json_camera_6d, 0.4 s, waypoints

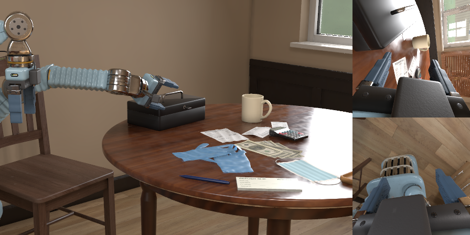R -393 -10 1448, -1 97 24, -7 24 -97, 94. L -31 -73 1888, 65 16 74, 52 -80 -29, 77. Camera 508, 1 -97 -24
{"right": {"position": [-0.393, -0.010, 1.448], "rotation": [0.998, 0.027, -0.062, -0.067, 0.235, -0.970], "gripper": 0.094}, "left": {"position": [-0.031, -0.073, 1.888], "rotation": [-0.547, -0.573, 0.610, 0.522, -0.803, -0.287], "gripper": 0.077}}

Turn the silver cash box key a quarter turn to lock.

{"right": {"position": [-0.393, -0.010, 1.448], "rotation": [0.998, 0.026, -0.062, -0.067, 0.235, -0.970], "gripper": 0.094}, "left": {"position": [0.016, -0.080, 1.931], "rotation": [-0.684, -0.271, 0.677, 0.190, -0.963, -0.193], "gripper": 0.077}}
